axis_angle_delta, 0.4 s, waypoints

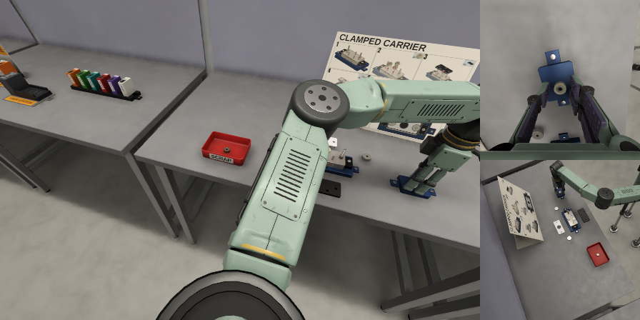R 535 -533 32, 0 0 -100, -80 60 0, 36. Camera 235 -8 498, 68 -7 -73, -11 -99 0

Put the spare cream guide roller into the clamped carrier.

position: 0.0 0.0 0.0; gripper: 0.0
